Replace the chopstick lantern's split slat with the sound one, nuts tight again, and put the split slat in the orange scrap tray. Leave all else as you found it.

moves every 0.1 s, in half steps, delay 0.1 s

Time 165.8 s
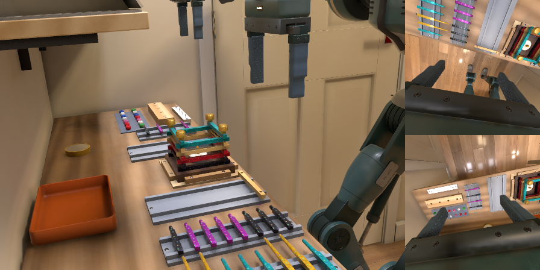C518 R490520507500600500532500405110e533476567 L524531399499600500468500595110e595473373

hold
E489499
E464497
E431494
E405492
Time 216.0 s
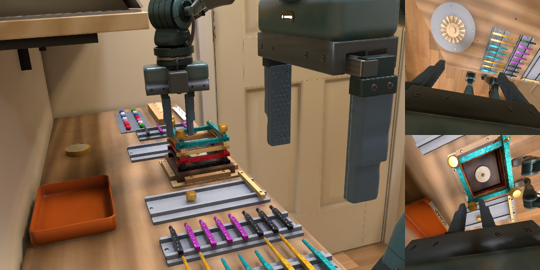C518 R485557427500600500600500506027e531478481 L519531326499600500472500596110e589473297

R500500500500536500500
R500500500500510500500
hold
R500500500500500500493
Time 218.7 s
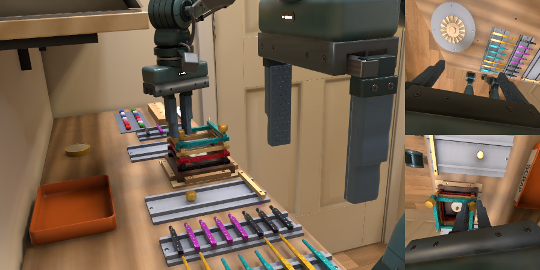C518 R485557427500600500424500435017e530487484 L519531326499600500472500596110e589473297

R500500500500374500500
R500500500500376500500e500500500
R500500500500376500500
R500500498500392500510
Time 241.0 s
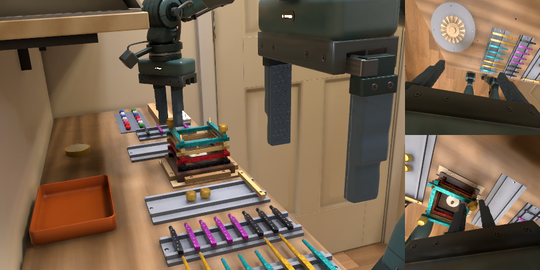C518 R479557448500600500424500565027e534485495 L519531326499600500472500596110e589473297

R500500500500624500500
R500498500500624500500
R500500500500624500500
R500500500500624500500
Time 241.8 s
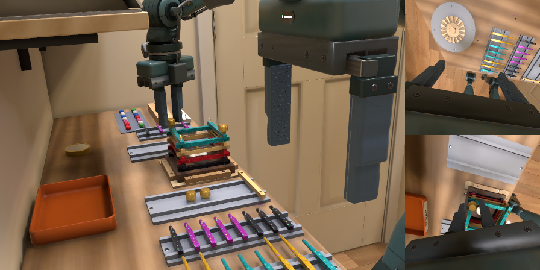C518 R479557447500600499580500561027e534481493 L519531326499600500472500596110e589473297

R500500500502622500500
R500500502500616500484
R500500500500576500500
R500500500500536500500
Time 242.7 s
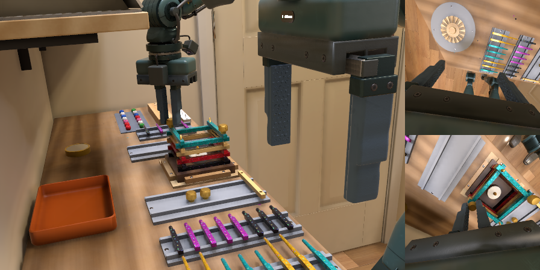C518 R479557448500600500593500462017e534479492 L519531326499600500472500596110e589473297

R500500500500450500500
R500500500500404500500
R500500500500380500500
R500500500500374500500e501506504
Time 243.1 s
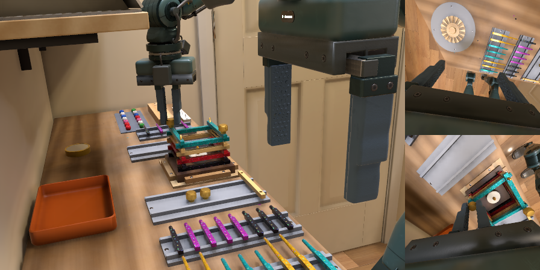C518 R479557448500600500600500495017e534480493 L519531326499600500472500596110e589473297

R500500500500376500500
R500500498500378500500
R500500500500378500500
R500500500500376498500
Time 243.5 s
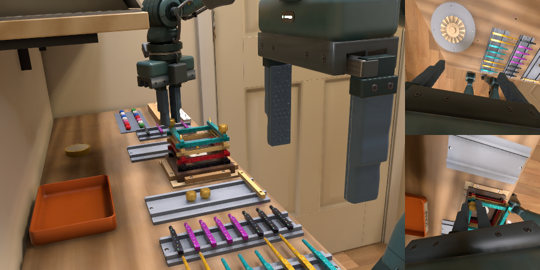C518 R479557448500600500565500576017e534482494 L519531326499600500472500596110e589473297

R500500500500376498500e500506502
R500500500500378500500
R500500500500376500500
R500500500500376500500
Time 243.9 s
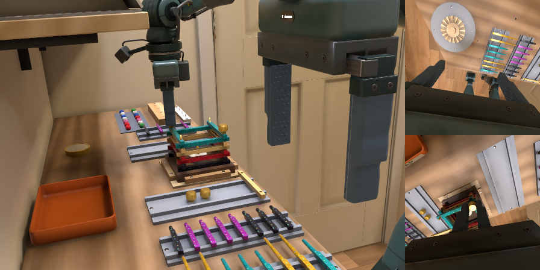C518 R479557448500600500481500598017e534484494 L519531326499600500472500596110e589473297

R500500500500378500500
R500500500500378500500e500502502
R500500498500374500500
R500500498500374500500
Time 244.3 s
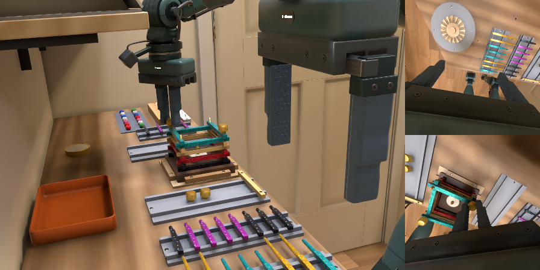C518 R479557448500600500412500547017e534486495 L519531326499600500472500596110e589473297

R500500500500378500500
R502500500500378498500
R502500500500378498500e500502500
R500500500500374500500
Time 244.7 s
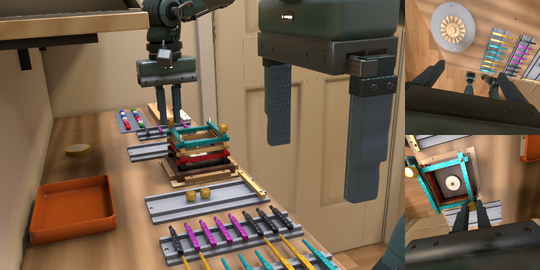C518 R479557448500600500408500460017e534487496 L519531326499600500472500596110e589473297

R500500498500376500500
R500500498500374500500
R500500498500376500500
R500500500500394500510e500500500
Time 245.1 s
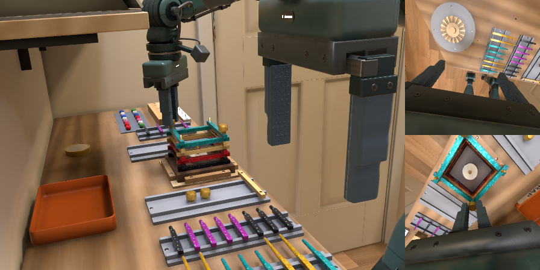C518 R479557448500600500475500403017e534488496 L519531326499600500472500596110e589473297

R500500500500476500500
R500500500500566500500
R500500500500614500500
R500500500500622500500
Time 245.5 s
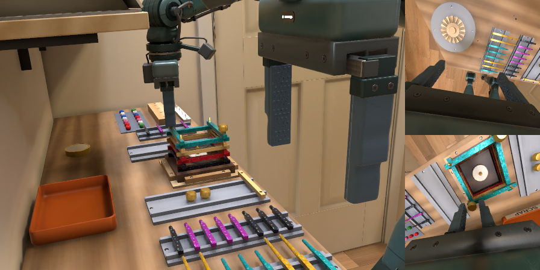C518 R479557447500600500496500400027e534488496 L519531326499600500472500596110e589473297

R500500500500622500500e499488496
R500500500500624500500
R500500500500624500500
R500500500500622500500
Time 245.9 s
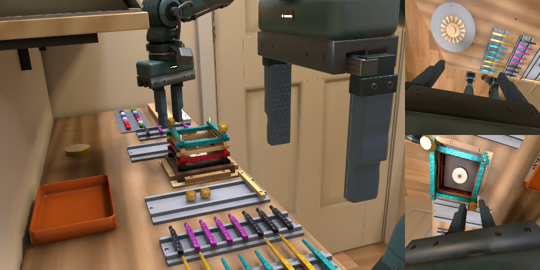C518 R479557447500600500419500441027e534487495 L519531326499600500472500596110e589473297

R500500500500622500500
R500500500500624500500
R500500500500624500500e502486498
R500498500500622502500
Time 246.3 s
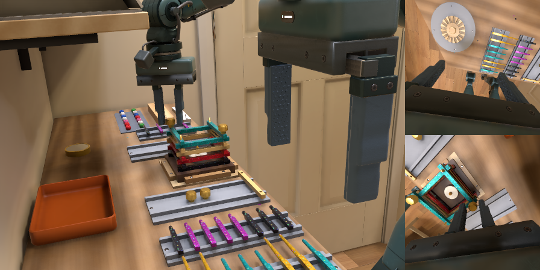C518 R479557448500600500403500525027e534486495 L519531326499600500472500596110e589473297

R500500500500622502500
R500500500500622500500
R500500500500622500500
R500500500500624500500
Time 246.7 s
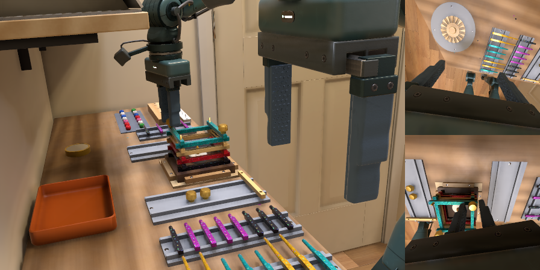C518 R479557448500600500459500591027e534484495 L519531326499600500472500596110e589473297

R500500500500624500500e501486496
R500500500500622500500
R500500500500624500500
R500502500500624500500
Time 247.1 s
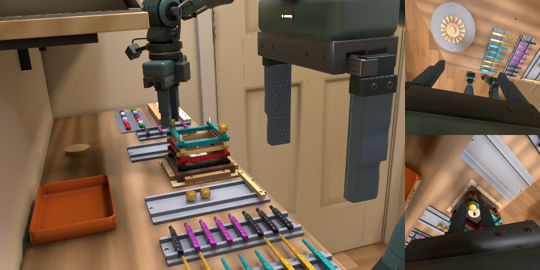C518 R479557447500600500546500589027e534482494 L519531326499600500472500596110e589473297

R500500500500624500500
R500498500500622500500
R500498500500622500500e500484492
R500500500500616500484
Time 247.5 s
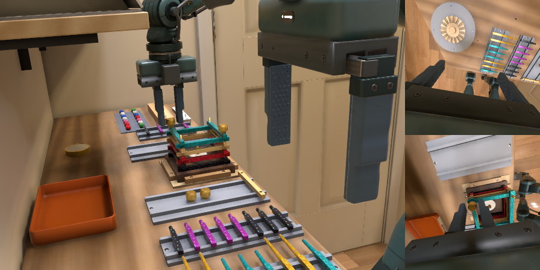C518 R479557447500600500598500520027e534481493 L519531326499600500472500596110e589473297

R500500500500576500500
R500500502500534500500
R500500500500510500500
hold
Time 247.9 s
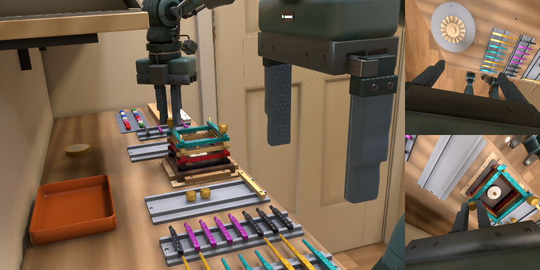C518 R479557447500600500593500463017e534479492 L519531326499600500472500596110e589473297

R500500500500500500492
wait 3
R500500500500450500500
R500500500500400500500
R500500500500376500500
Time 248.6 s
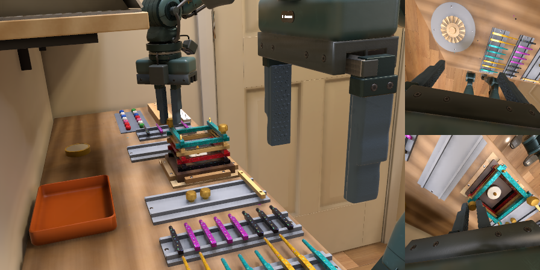C518 R479557447500600500597500474017e534479492 L519531326499600500472500596110e589473297

R500500500500378500500
R500500500500376500500
R500500500500378500500e500502502
R500500500500376500500
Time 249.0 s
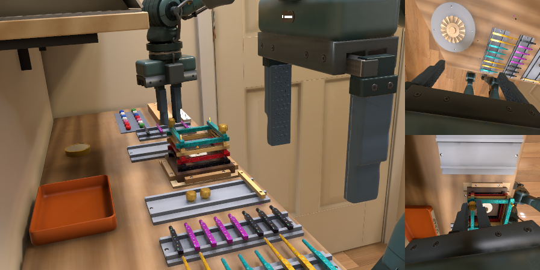C518 R479557448500600500580500560017e534482494 L519531326499600500472500596110e589473297

R500500500500376500500
R500500500500376500500
R500500500500376500500
R500500500500376500500
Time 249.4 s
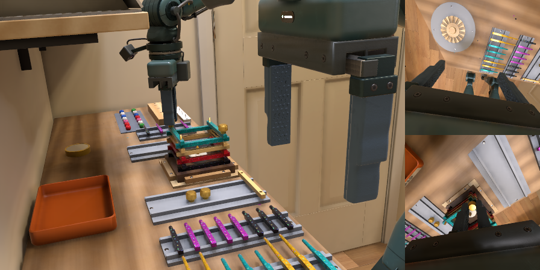C518 R479557448500600500504500600017e534483494 L519531326499600500472500596110e589473297

R500500498500376500500
R500500498500374500500e497502496
R500500498500376500500
R500500498500376500500
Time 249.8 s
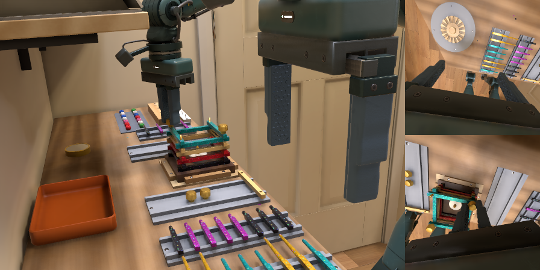C518 R479557448500600500424500565017e534485495 L519531326499600500472500596110e589473297

R500500498500376500500
R500502498500378500500
R502502498500376500500
R502502498500374500500e500504502
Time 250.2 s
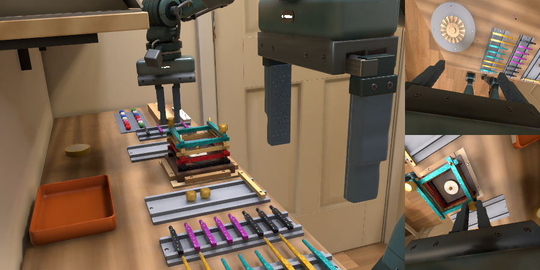C518 R479557448500600500402500482017e534487495 L519531326499600500472500596110e589473297

R502502498500376498500
R502500498500374498500
R502502498500376498500
R502502498500378498500e502500502
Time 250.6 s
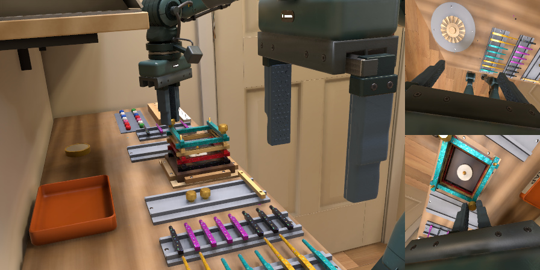C518 R479557448500600500454500411017e534488496 L519531326499600500472500596110e589473297

R502502500500392500510
R502500498500474500500
R500500500500566500500
R500500500500612500500
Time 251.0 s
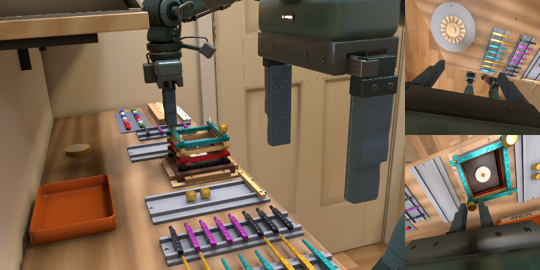C518 R479557447500600500514500401027e534489496 L519531326499600500472500596110e589473297

R500500502500624500500e500492498
R500500500500624500500
R500500500500624500500
R500502500500622500500
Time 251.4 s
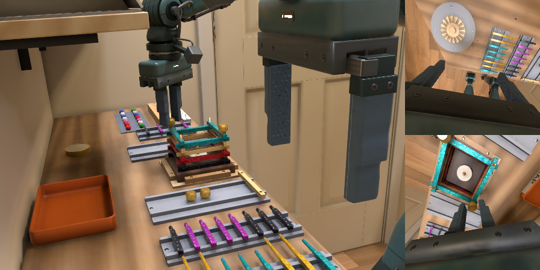C518 R479557447500600500435500424027e534487495 L519531326499600500472500596110e589473297

R500500500500622500500e499490496
R500498500500624500500
R500498500500624502500
R500500500500624502500
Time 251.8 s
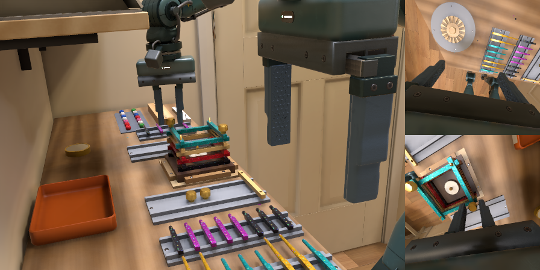C518 R479557447501600500400501503027e534486495 L519531326499600500472500596110e589473297

R500502500500622500500
R500500500500624500500e502490498
R500500500500622500500
R500498500500622502500
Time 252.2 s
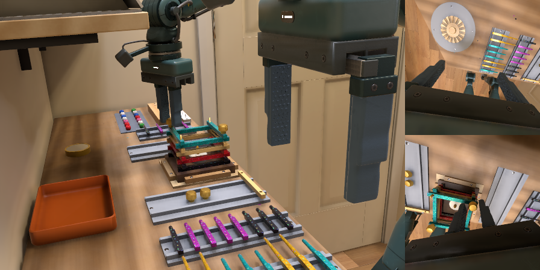C518 R479557448500600500440500580027e534485495 L519531326499600500472500596110e589473297

R500500500500624500500
R500500500500622500500e499488494
R500500500500624500500
R500500500500624502500
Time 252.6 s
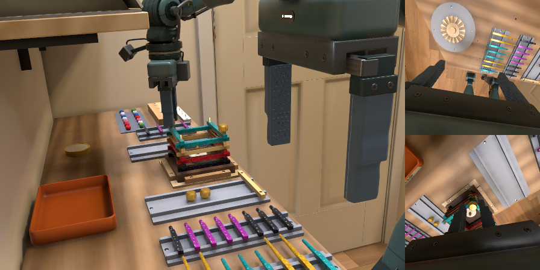C518 R479557447500600500524500597027e534483494 L519531326499600500472500596110e589473297

R500502500500624500500
R500500500500624500500
R500500500500622500500e501486494
R500500500500624500500
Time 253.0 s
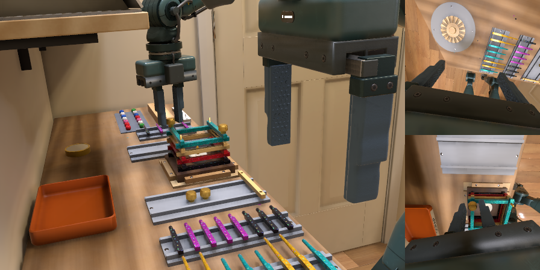C518 R479557447500600500591500541027e534482493 L519531326499600500472500596110e589473297

R500498500500616500484
R500500502500578500500
R500500500500536500500
R500500500
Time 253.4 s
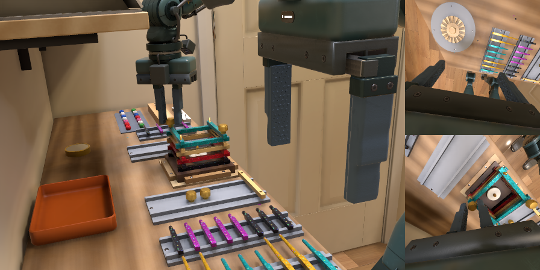C518 R479557447500600500594500467018e534479492 L519531326499600500472500596110e589473297

hold
R500500500500500500500
R500500500500500500493
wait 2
R500500500500450500500
R500500500500400500500
